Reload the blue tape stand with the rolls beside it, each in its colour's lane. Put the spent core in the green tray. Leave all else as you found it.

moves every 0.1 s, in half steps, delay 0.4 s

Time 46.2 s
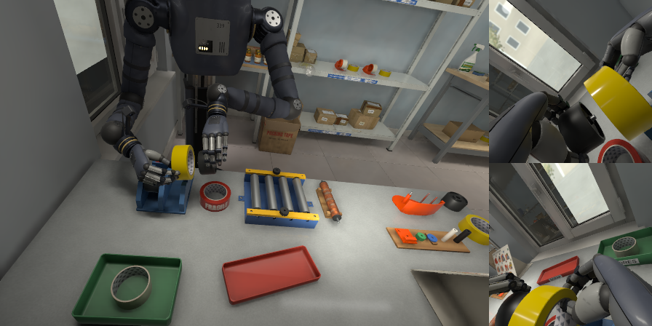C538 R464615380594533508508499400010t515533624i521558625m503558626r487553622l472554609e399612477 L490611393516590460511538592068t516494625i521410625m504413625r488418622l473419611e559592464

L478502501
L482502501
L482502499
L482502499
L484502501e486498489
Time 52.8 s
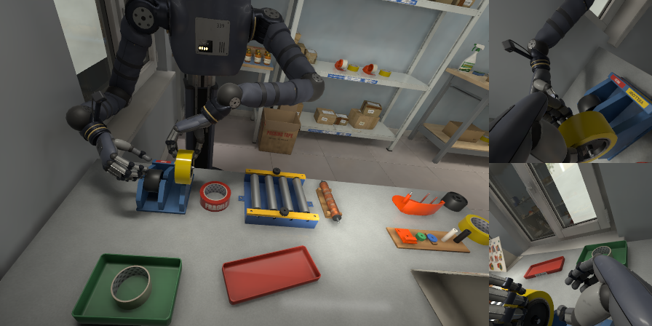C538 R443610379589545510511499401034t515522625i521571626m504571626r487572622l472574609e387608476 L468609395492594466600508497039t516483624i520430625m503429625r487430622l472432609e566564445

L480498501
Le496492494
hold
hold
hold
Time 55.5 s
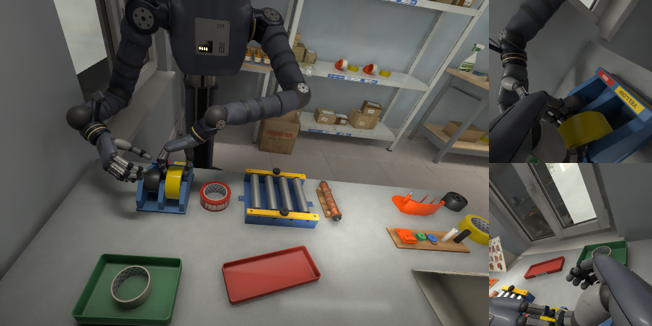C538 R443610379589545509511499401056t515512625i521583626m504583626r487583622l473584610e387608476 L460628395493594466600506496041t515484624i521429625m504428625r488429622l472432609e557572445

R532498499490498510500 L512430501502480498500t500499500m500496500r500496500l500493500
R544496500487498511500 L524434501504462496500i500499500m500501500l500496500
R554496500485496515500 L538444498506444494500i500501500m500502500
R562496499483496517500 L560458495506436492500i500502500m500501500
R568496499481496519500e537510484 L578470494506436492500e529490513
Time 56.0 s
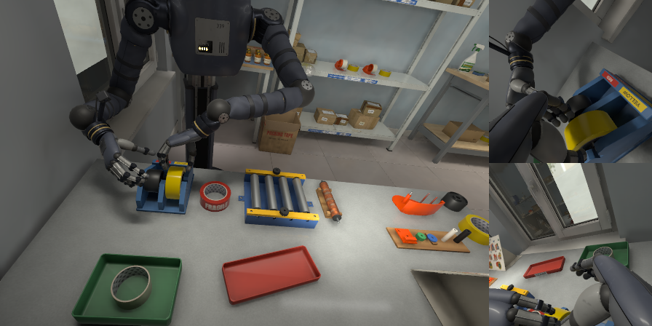C538 R446611379587548509512497401096t515491624i521603625m504602625r487603621l472601604e388609475 L462621395494594466600506498054t515488624i521419626m504419625r488421621l473421609e559569445

R572496499481496521500 L598486494506436492500e537492520
R574496499481496521500 L614494493506434492500
R574498499481494519500 L622500493506434492500
R574496499479494519500 L623502491506436492500
R572496499479496521500 L623502491506436492500
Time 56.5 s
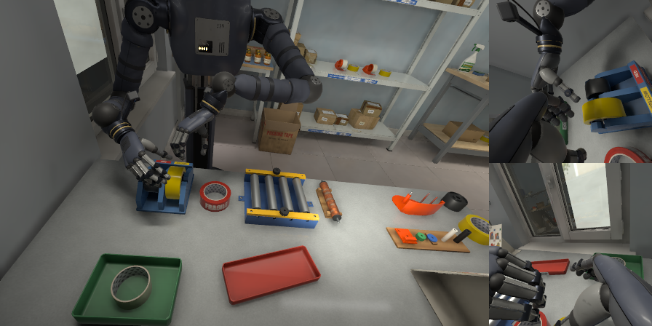C538 R462610378578563503517484403096t515491624i521603625m504602625r487603621l472601604e396611471 L479607394516595474586499551053t515487624i521420626m504420625r488419621l473417609e568565447

R572496499481496521500e529500471 L625500492506436490500e533490524
R574498499481496521500e520496463 L625502492506436490500e529486519
R572498499479496521500e518494459 L625502490506436492500
R572498499479496519500e518492455 L627502490508436492500
R572498499481494519500e518488449 L627502492508436492500
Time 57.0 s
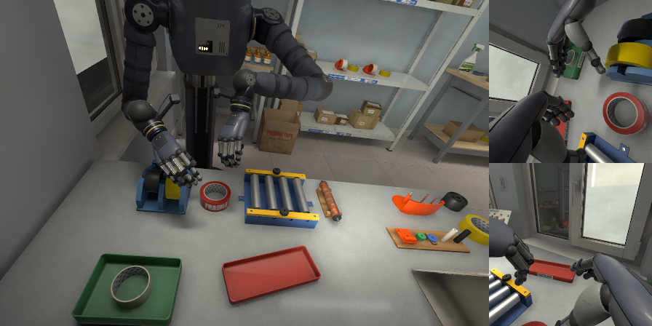C538 R480610378565576495525472407096t515491624i521603625m504602625r487603621l472601604e406613466 L509606392531595492546492588053t515487624i521420626m504420625r488419621l473417609e577565454

R574498501481494519500e522484445 L627502492506436492500
R574498501481496519500e527480443 L627502492506436490500
R572498499481496519500e531478443 L627502492506436490500
R570498499481496519500e535476443 L623506491506436492500
R564500501481496519500e536476450 L613518491506436492500
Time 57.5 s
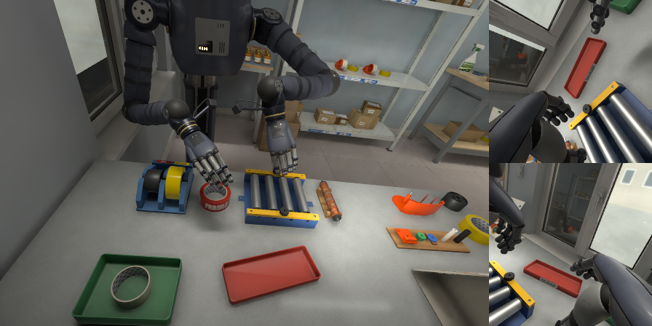C538 R500610377550585483536462415096t515491624i521603625m504602625r487603621l472601604e411611454 L544606390535592519487485598053t515487624i521420626m504420625r488419621l473417609e584562459

R558500501483496517500e541482468 L598532492506438492500
R548498500487496513500 L576548493506442492500
R536498500490496510500 L554558494504448492500
R524500501494498506500 L532550497502462494500
R516500501496500504500 L518534499502476496500
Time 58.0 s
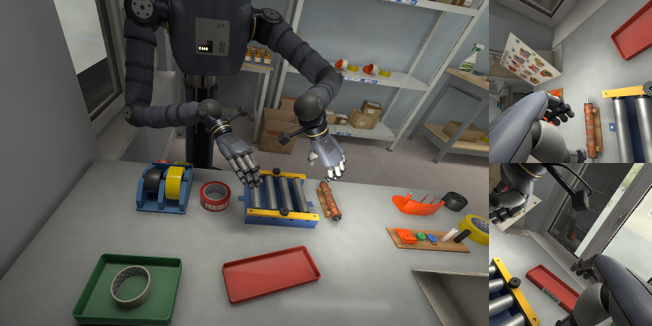C538 R518610376534589469547455424096t515491624i521603625m504602625r487603621l472601604e420605439 L577608389521588543432482571053t515487624i521420626m504420625r488419621l473417609e585560459

L508516500
L500506500500498498500
hold
hold
R500500500
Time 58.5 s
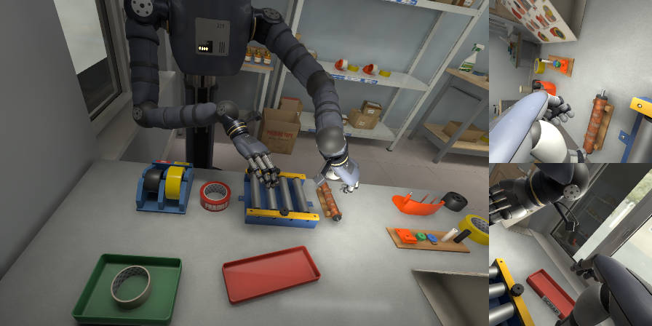C538 R527610375527588462553453429096t515491624i521603625m504602625r487603621l472601604e428603436 L591620388505585552408484535053t515487624i521420626m504420625r488419621l473417609e575562451

hold
B499500497
B494500487
B488500473
R496498502 L496496502 B481501459
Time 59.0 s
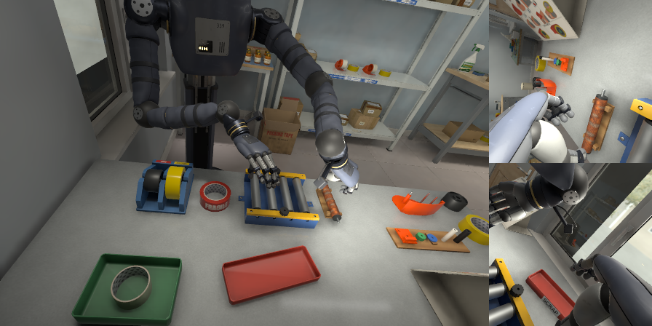C538 R527610375527588461553453429096t515491624i521603625m504602625r487603621l472601604e429603437 L591621388506585552407485534053t515487624i521420626m504420625r488419621l473417609e574563451

B476501447
R494498502 L494496500 B471502437
B468502429
B466503424
B465503423
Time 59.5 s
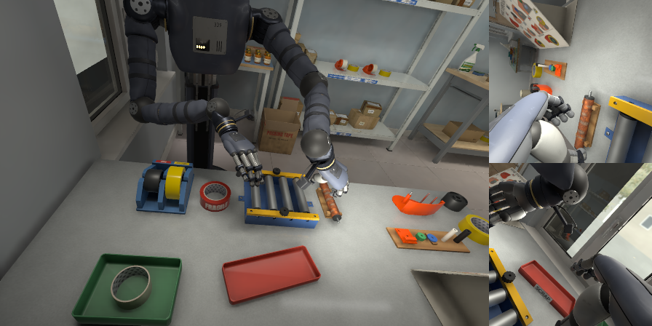C538 R511610377522588459545453424096t515491624i521603625m504602625r487603621l472601604e419603449 L575621383511585551412485544053t515487624i521420626m504420625r488419621l473417609e565563447

R498498502 L498498500 B465503424
B466503429
R502500500 B469502434
B473502444
L504502500 B478502453
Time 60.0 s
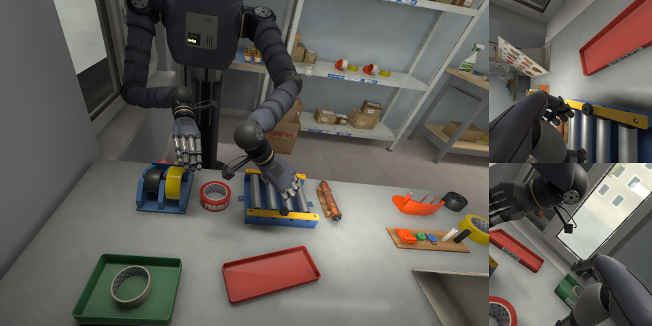C538 R473610387512588455525453415096t515491624i521603625m504602625r487603621l472601604e403603475 L536621377524585547425485565053t515487624i521420626m504420625r488419621l473417609e545563442

B483501466
R502500498 L504502498 B490501481
R504500498 B496501493
R504502496 L504502498
L502502498
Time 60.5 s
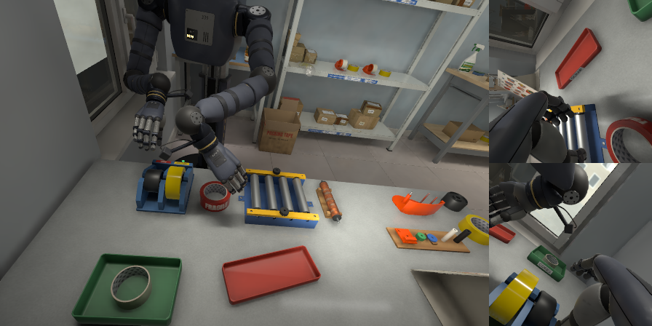C538 R441609405501588453505453412096t515491624i521603625m504602625r487603621l472601604e393603511 L500620380534585540442485580053t515487624i521420626m504420625r488419621l473417609e522563442

hold
hold
hold
hold
R500502498 L500504500t500499500i500501500m500501500r500501500 B500500500
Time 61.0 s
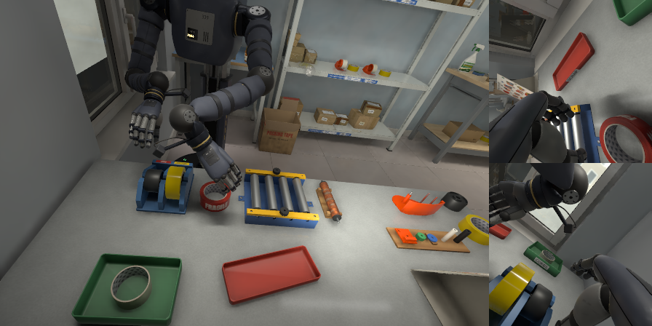C538 R440610406500588453504453412096t515491624i521603625m504602625r487603621l472601604e393603513 L499621381534585540443485581053t515487624i521420626m504420625r488419621l473417609e521563442

R500514492 L500514500t500491500i500509500m500509500r500509500l500509500
R501532484 L500532502t500497500i500502500m500501500r500506500l500507500
R501560472 L500560502t500490499i500505499m500502499r500506500l500506500
R502582460 L500584502t500496500i500506500m500505500r500505500l500503500
R502590454 L500588502i500505500m500505500r500504500l500504500
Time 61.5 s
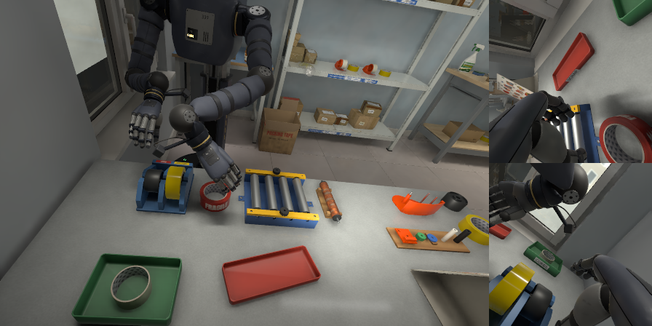C538 R440610406500588453504453412096t515491624i521603625m504602625r487603621l472601604e393603512 L499621381534585540443485581051t515486624i521421626m504420625r488420622l473417609e521563442

R502584456 L500580502t500498500i500503500m500504500
R499562468 L500558500t500495499i500503499
R499540480 L500538500t501487497i500507498m500503499
R500518490 L500516500t500499500i500501500m500501500
Lt500494499i500503500m500503500
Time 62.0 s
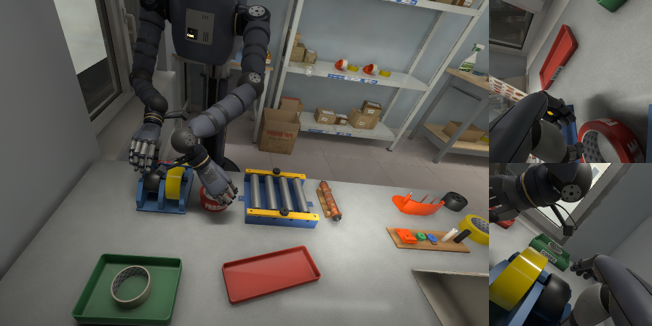C538 R440629396500589454504454411096t515491624i521603625m504602625r487603621l472601604e398603511 L499640381534585540443485581034t515478624i521430625m504428625r488430622l473427609e514569445

L500500500t499506502i500496502m500500501
hold
Rt500505500i500495500m500495500r500495500l500501500 Lt500500501i500502500m500504500r500504500l500504500
Rt500512500i500488500m500487500r500487500l500495503 Lt500496500i500507500m500505500r500505500l500505500
Rt500512500i500488500m500487500r500487500 Lt500495500m500505500r500505500l500505500
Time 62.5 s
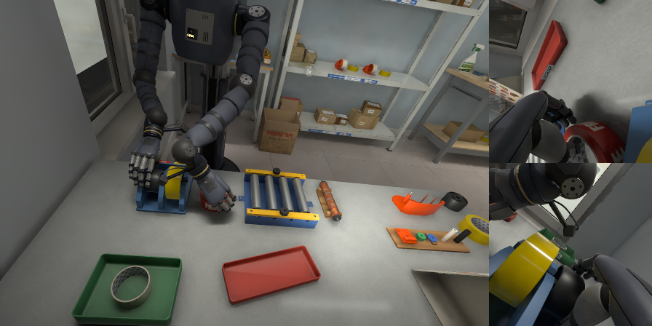C538 R440637392500588453504453412096t515491624i521603625m504602625r487603621l472601604e403602508 L499647381534585540443485581022t515470623i521434625m504431625r488430622l473428609e508572447

Rt500511500i500489500m500488501r500487500l500492504 Lt500496500i500506500m500505500r500505500l500505500
Rt500501500i500499500m500500501r500496500l500492503 Lt500496500i500507500m500505500r500505500l500505500
Rt500507501i500497501m500499500 Lt500496500i500507500m500505500r500505500l500505500
Rt501516500i500493500m500498499r500498500 Lt500501500i500501499m500505500r500505500l500505500
Rt501520499i500490500m500495499 Lm500506500r500505500l500505500
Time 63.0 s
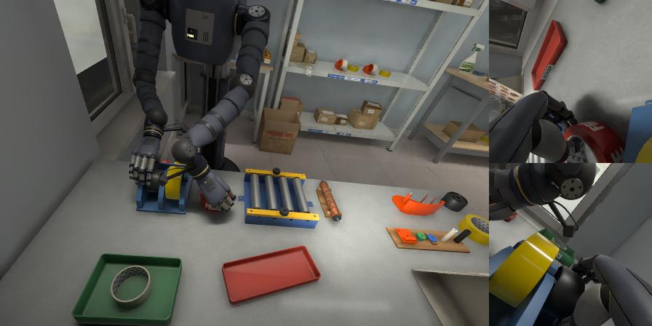C538 R440637392500588453504453412072t515503624i521591625m504590625r487590621l472596606e403602508 L499647381534585540443485581018t515469624i521438626m504436625r488435622l472433609e508572447

Ri500489500r500496500 Lt500494498i500507498m500501499r500508500l500508500
Rt501519498i499485500m500492499l500496500 Lt501484496i500511498m500502498
Rm500491499 Lt502478493i499513496m500503497
Li499512496r500503499
R498498502m500492500 L500498500
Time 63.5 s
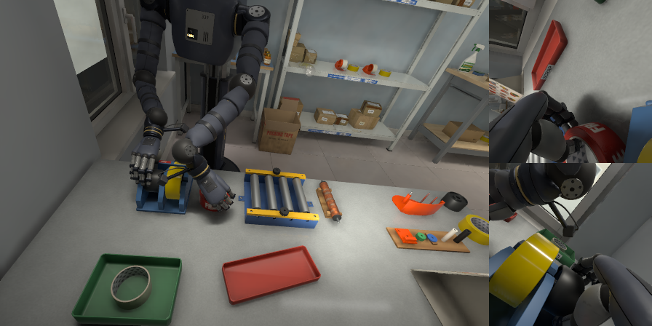C538 R440637392500588453504453412068t515507625i521591625m504590625r487588621l472589609e403602508 L499647381534585540443485581014t515470625i521441625m504443626r488444622l472442609e508572447

R498484502 L500482500t502479493i499513495
R500466500e484494493 L500460500500500502500
R500434500m500494499r500497500e477488487 L498426500498502506500t501478492i499515494
R492410500500500502500 L498394502498502510500i499516494m501504499e579466486
R460412500504500510500t501520499i500487500r500497500 L496372502495504518500t501478492e587456486
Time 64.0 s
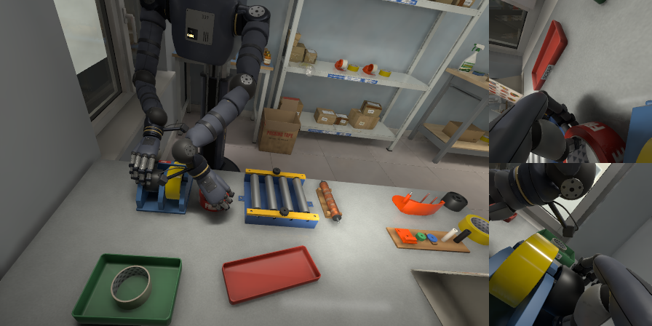C538 R440636392500588453504453412068t515507624i521591625m504589625r487587621l472585609e403602508 L499647381534585540443485581011t515468625i521442626m504442625r487449622l472447609e508572447

R424430499507500518500 L492366504493506526500e584456492
R406452498507500520500r500500501 L482370503488508538500e582464502
R406468498507500518500r500502500 L468386501484510547500e570474507
R428482499507502514500 L454428502482512553500
R456486498504502510500 L440470501481514559500
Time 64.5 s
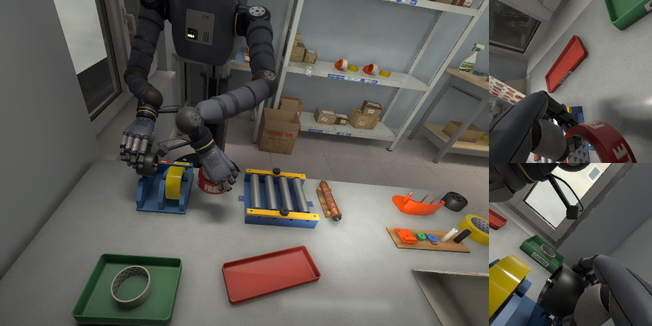C538 R434618392495589455506455411068t515506624i521590625m504588625r487582621l472585609e395598505 L498622381526590535447483583011t516467625i521442626m504442625r487449621l472447609e525566443

R480496499502500506500m501494500r500499500 L434498499481514563500
L430506497479514563500
L428510499477514563500
L428510501477514565500
L426512499477514565500
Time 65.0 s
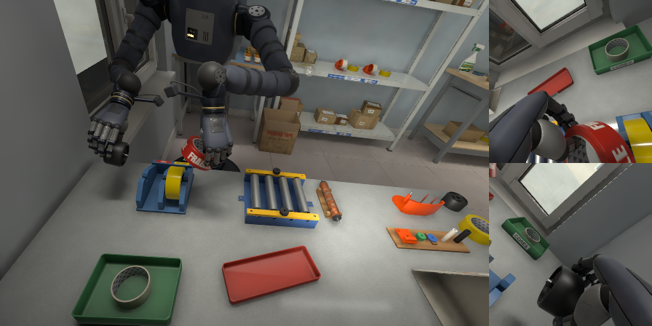C538 R415611392483590460511461409068t515506625i521590625m504588625r487583621l472585609e382592503 L485603381484597519467476591011t516467625i520442626m504442625r487449621l472447609e544563446

L426514497477514565500e502552536
L424514497479514565500
L426516497479514563500
L436520497482510551500
L448526498486506537500
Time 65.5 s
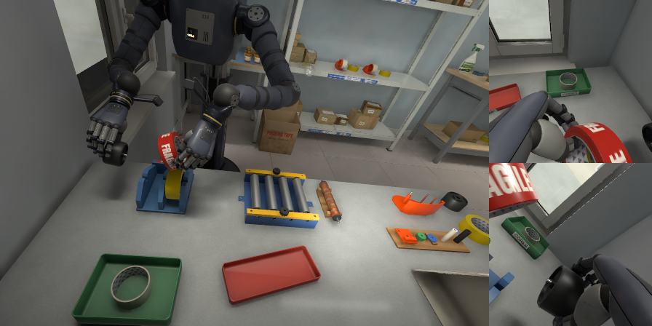C538 R415611392483590460511461408068t515506625i521590625m504588625r487582621l472585609e381592503 L463605381434575508493484598011t514467624i521443626m504442626r487449622l472447609e550576457

L454530496489504530500
L466534496493502520500
L478536499
L488522501
R500498502
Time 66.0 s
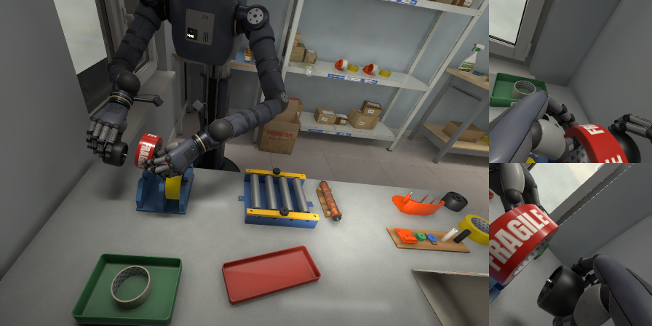C538 R415611392483590460511461409068t515506625i521590625m504588625r487582621l472585609e381592503 L445609380408539508508500600010t513467624i521443626m504441626r487448622l472447609e543587462

Lt505479493m500506497r501504498
L502498500
hold
hold
L500498500
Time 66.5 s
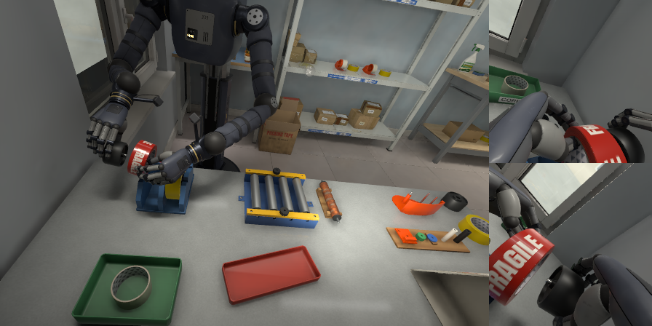C538 R415611392483590460511461409068t515506625i521590625m504588625r487582621l472585609e381592503 L441615380406534507508502600010t513467624i521443626m504441626r487447622l472447609e534593465

L500496500
Rt502520499i498487500r500501500
Lt506478493i499516494r501503499
hold
hold
R512500505500506502500r500499500
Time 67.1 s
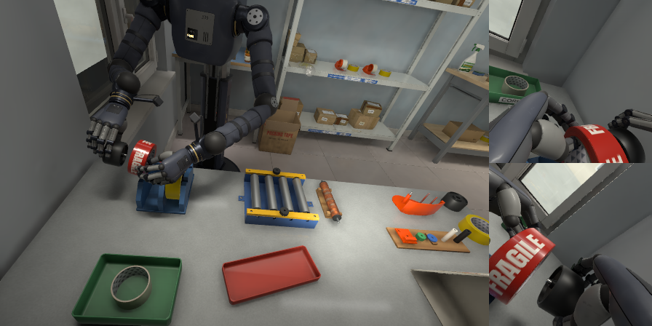C538 R415611392483590460511461408068t515506625i521590625m504588625r487582621l472585609e381592503 L441614380406534507508502600011t513468624i521443626m504441626r487448622l472447609e534593465

R524500509498510502500
R534498510498510502500
R532500507498510502500
R530502505
R526504501500502502500 L500500500
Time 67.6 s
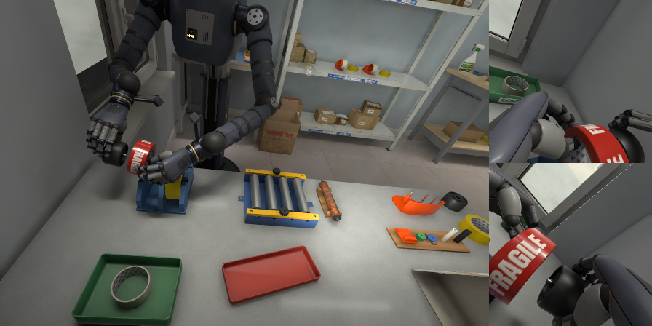C538 R415611392482590460510461408068t515506625i520590625m504588625r487583621l472585609e382593503 L441614380406534507508502600011t514468625i520443626m504441626r487448622l472447609e535593465

R520504499
R518504499
R518504501
R518502501
R514502501
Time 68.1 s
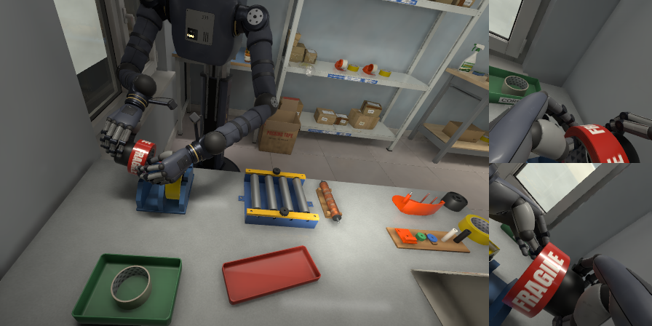C538 R423612394478589460504460408068t515506625i520590625m504588625r487582621l472585609e390595502 L441614380406534507508502600011t514468625i520443626m504441626r487448622l472447609e534593465

R510502500
R506500500
Rt500520498i500486500r500501500
hold
R500500500
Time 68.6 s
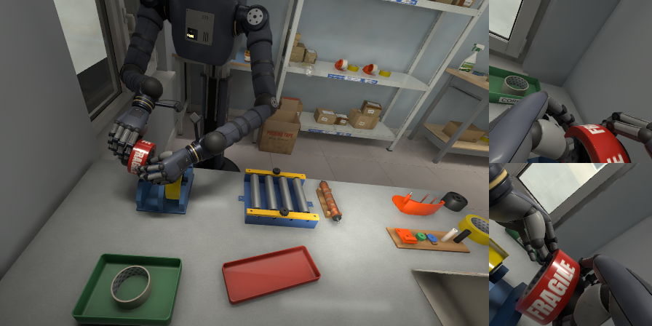C538 R428613393477589460505460408068t515506625i520590625m504588625r487582621l472585609e394595501 L441614380406534507508502600011t514468625i520443626m504441626r487448622l472447609e534593465

Rt500515499i500490500m501495499
R502500500t500505500i500497500m500498500 Lt507478492i500517493m500505498
R502498502t500499500i500501500m500501500l500501500
R502486506502496502500t501498500i500502500m500502500r500502500l500503500
R501472512504490506500t501497500i500504500m500504500r500504500
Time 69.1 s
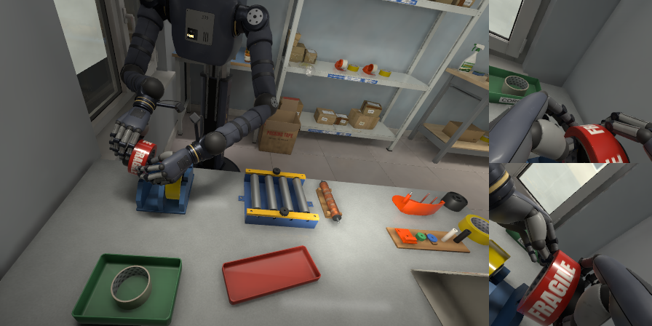C538 R429613393477589460504460408068t515507624i520590625m504588625r487583621l472585609e394595501 L441614380406534507508502600011t514468625i520443626m504441626r487448622l472447609e534593465

R503456516506476510500t500496500i500504500m500505500r500505500l500504500
R503452518507462512500t500490500i501511500m500509500r500514500l500510496 L500502500502498498500
R503466514509452512500i501510499e435462487 L500504500502496496500
R504482508509444512500i501505499r500510500l500507497 L500504500500496494500
R504490504511440513500i500497500l500504499 L502506500500496492500
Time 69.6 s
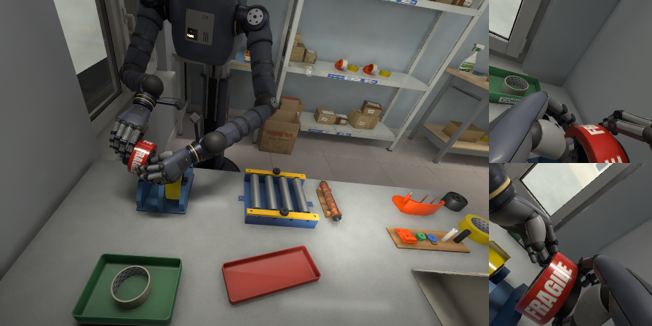C538 R429610394477589461508461408073t515503624i520593625m504591625r487585621l472588609e393595501 L441614380406533507509502600011t514468625i521444626m504441626r488448622l472447609e534593465

R504492502512440511500 L502506500502496492500e515482487
R504494502512440511500 L502504500502496494500
R504496502512440511500 L502506500502496494500
R504500498511440513500 L500506502502496494500
R506504496509440514500 L500502500500496494500e502498498
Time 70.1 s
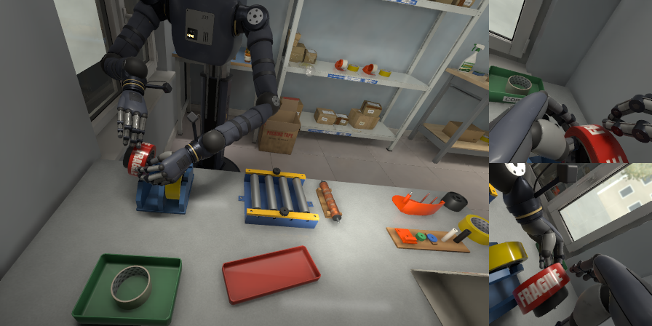C538 R431602397484590459553473420091t515493624i521599626m504599625r487600622l472600605e377584497 L441616380407538505506501600011t514468625i521444626m504441626r488448622l472447609e536591464

R506510496507440514500 L500502500500498496500
R506514494505442516500 L502502500500498496500
R504516494505446516500
R504520492503452514500 Lt507478492m500504498r500501500
R502526490502470508500
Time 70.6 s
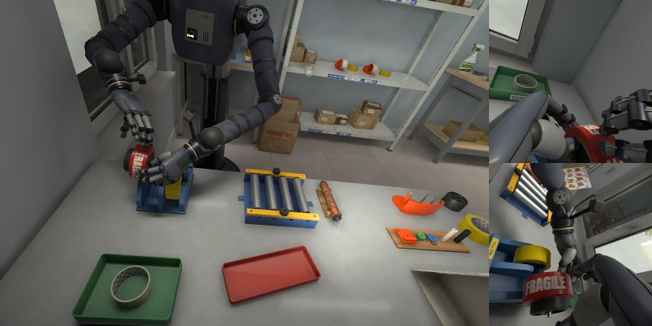C538 R433603397496593463593490464089t515493624i521596627m504599625r487601622l473599605e373568488 L441618379410544501502500600011t515468625i521444626m504441626r488448622l472447609e538589462

R498528490
R496518494500498502500
hold
Ri500505498
Ri501506497
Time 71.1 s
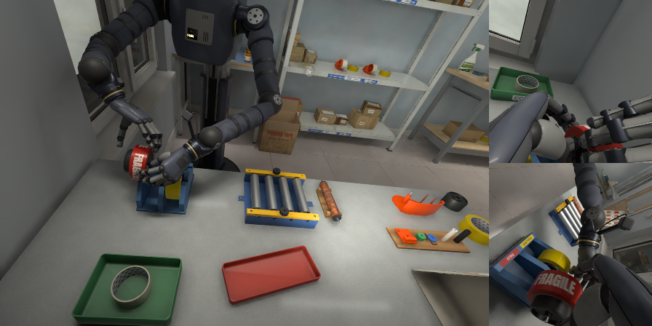C538 R434608396500594466600501502089t515493624i521596627m504599625r487601622l472599605e382564481 L441618379411545501501500600010t515468625i521443626m504442626r488448622l472447609e538590463

Ri501507496
L500498500
Rt500509500i500497499m500492500r500492500l500492503 Lt503489497i499509497m500502499
R502500500500500498500t500513500i500486501m500488500r500488500l500489504 L498498500500502498500t501500500i500500501m500501500
Rt500511500i500482502m500488500r500488500l500488503 L496498500500504496500t500501500i500498500m500499500r500498500l500498500
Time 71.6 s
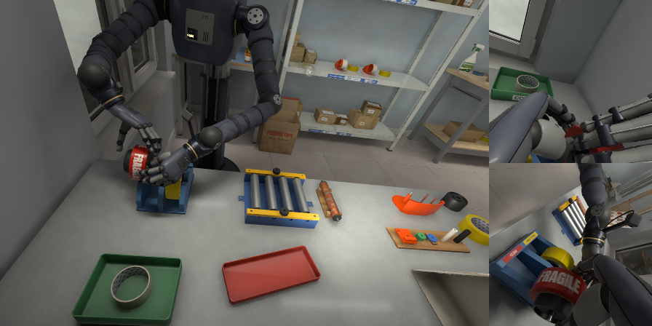C538 R433610395499594466600502503090t515493624i521598626m504599625r487601622l472599605e384564481 L441618379411545501501500600010t516468625i521443626m504442625r488449622l472447609e538590463

R504500500500500496500t500511500i500486501m500488500r500488500l499490500 L496498498500506496500t500502500i500498499m500497500r500497500l500497500
R504500500500500496500t500512500i500488500m500488500r500488500 L504500498t500503500i500496499m500496500r500495500l500495500
R504500502500500496500t500499500i500489500m500488500r500488500l499497498 L518500501t500507500i500489499m500492500r500488500l499490500
R506500502500500494500t500499500i500496500m500495500r500492500l500497499 L538496502t500512499i500487499m500490500r500485500l500483500
Rt500506499i500499499r500498500l500499500 L562490501t500507499i500491499r500489500
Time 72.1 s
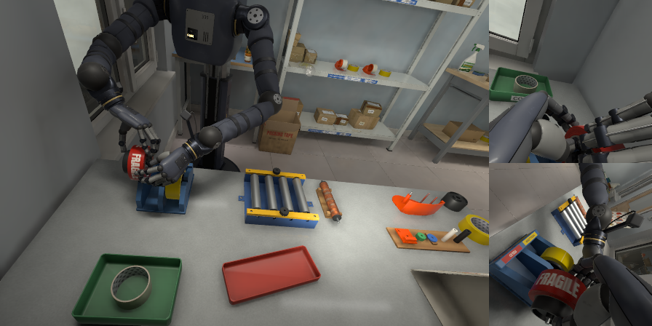C538 R434610395501594466600500503063t515507625i521585626m504585625r487586622l473582611e384565481 L441618379412547503504500600015t515470625i521441627m504440626r488447622l472445609e537588461

R504500500500500496500t500516498i499497499m500499499r500498500l500497500 L572478501t500502500r500492500l501491500
R504500500500500496500t501523497i499491499m500496499r500498500 L570464503t500498500
R504500500500500496500t501521497i500489499m500494499r500495500l500496500 L556462503i499501500r500497500
R502500500500500496500i500487498m500492499r501496499l500496500 L536472502
R502502500500500496500t501517496i500486497m500491498r501495499l500495500 L518484501
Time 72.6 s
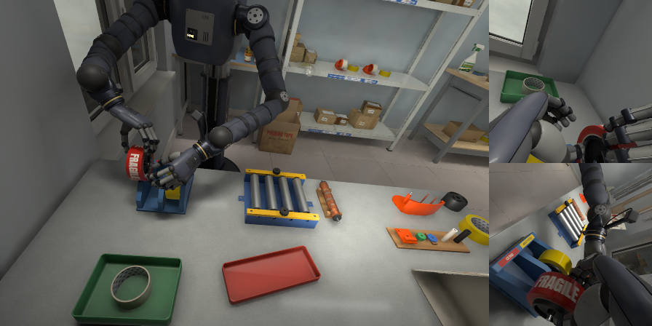C538 R435610395504594466600497503048t515513624i521577625m504576625r487575622l472577609e384565481 L451617379412547504504500600037t515480624i522428625m504429626r488432622l472428609e544586462

R500502498500500496500t501518496 L508494500
hold
R502502500i500489498
hold
hold
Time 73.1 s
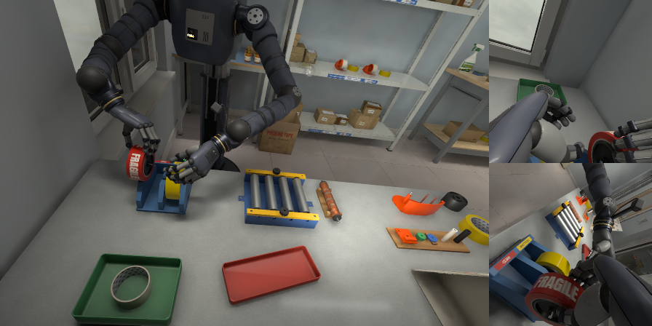C538 R436610395508594466600493503038t516520624i521574625m504573625r488572622l472571609e385566481 L462610379412547504504500600035t515478624i521429625m504429626r488428622l473426610e555582464

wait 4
L500502500
hold
hold
hold
R500492500
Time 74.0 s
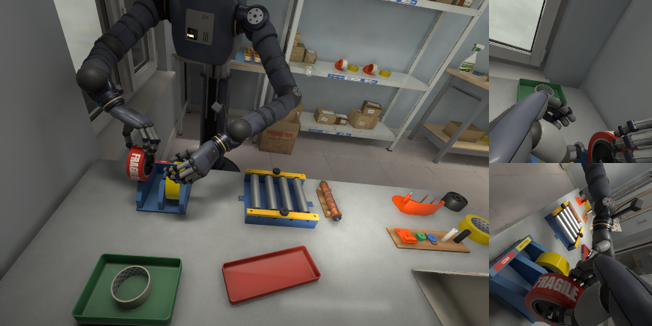C538 R436610395508594466600492503038t516520624i521573625m504573625r488572622l472570609e385566481 L462610379412547504504500600035t515478624i521429625m504429626r488428622l473426610e555582464

R502482500
R516482499498496498500
R530488501498492498500
R536494504498490498500
R532498501498492498500t499519496m501494499r500497499
R518500501
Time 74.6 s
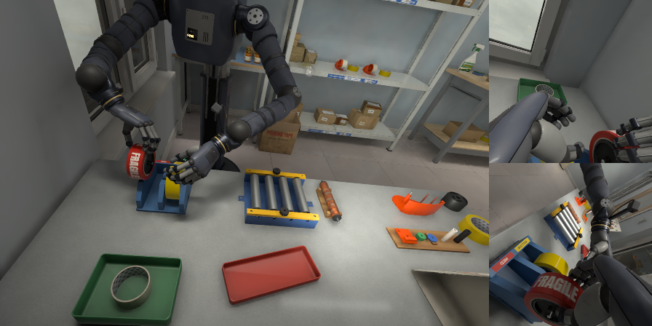C538 R437608395508594466600492504038t516520624i521573625m504573625r488572622l472570609e385566481 L462610379412547504504500600035t515478624i521429625m504429626r488428622l473426610e555582464

hold
hold
hold
hold
R502506500500500502500
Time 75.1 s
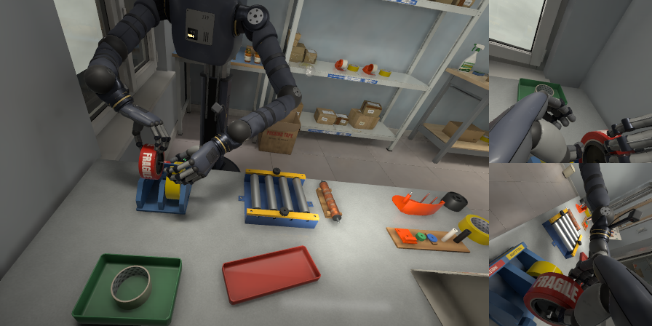C538 R444608395512593466599491510038t516520624i522573625m504573625r488572622l472570609e389565480 L462610379412547504504500600035t515478624i521429625m504429626r488428622l473426610e555582464

R502516498
R500526498500498502500
R498532500
R496542502500500498500
R496548502498500494500
R496550502e510512502
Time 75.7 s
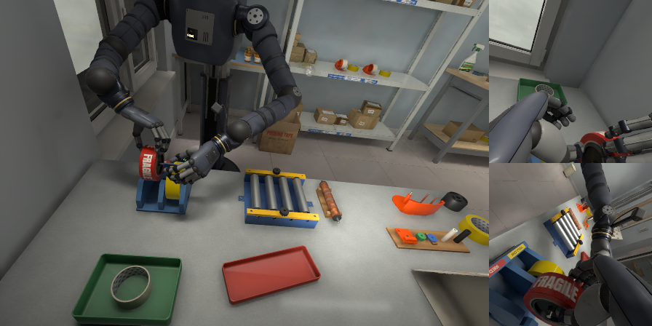C538 R444610395511593466599492510038t516520624i522573625m504573626r488572622l472570609e390566479 L462610379412547504504500600035t515478624i521429625m504429626r488428622l473426610e555582464

R498544500500500498500e512500499
R498534500e512496497
R500522500e508498498
R500510500e504500500
hold
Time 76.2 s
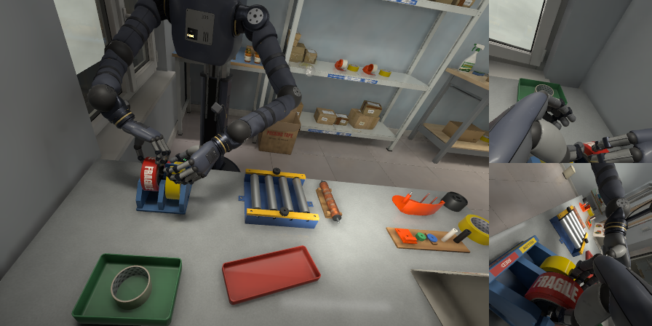C538 R443622395514593466599489511038t516520624i522573625m504573626r488572622l472570609e394569480 L462610379412547504504500600035t515478624i521429625m504429626r488428622l473426610e555582464

hold
hold
Rt499510498i499494499m500497499r500499500 L500496502t500508500i500491500m500492499r500492500l500492500
R498498500t500499500i500499500m500499500r500499500 L502490502t500516500i500483500m500483499r500485500l500483499
R494492500t500498500i500502500m500502500r500502500l500502500e490492502 L506484504t500523500i500477500m500477500r500482501l500479497
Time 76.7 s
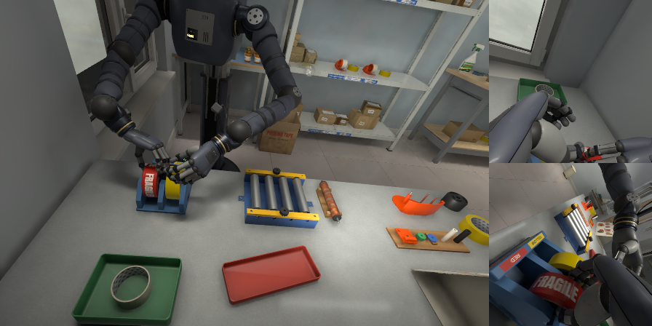C538 R443628394514593466599489511038t516520624i522573625m504573626r488572622l472570609e396569479 L462610379412547504504500600035t515478624i521429625m504429626r488428622l473426610e555582464

R494484502t500498500i500503500m500503500r500503500l500503500e480488499 L508480506t500522500i500481501m500477500r500480500l500482494
R494468502t500497500i500504500m500504500r500504500l500505500 L510474508t500515499r500485499l500490495
R498454502t500496500i500505500m500506500r500507500l500510500 L510468510t500507499i500494499r500490499
R498432502t499496500l500510500 L512466511e522478499
R498414504t499498500i500502500 L512468511l499496498e522478499
R488414509 L510472508e516486501
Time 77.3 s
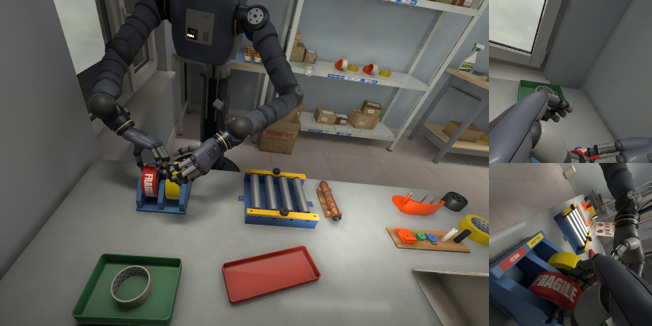C538 R443626394514593466599489511043t516517624i522576625m504575626r488574622l472571609e394567479 L463607380412547504504500600083t515501625i521404626m504404626r487407623l473404607e557581465

R481424517 L506476506
R479446517m500499500 L504482504
R485468513 L502488502
R494484506 L502496502
L502498500
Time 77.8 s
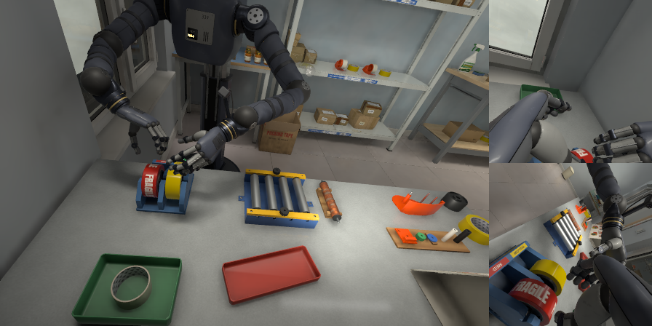C538 R441607395514593466599490511053t515513624i522581625m504581626r488581622l472582609e384561480 L466599382412547504504500600094t515508624i520402627m504397625r487398622l473401605e562576465

R500500500
hold
hold
hold
hold
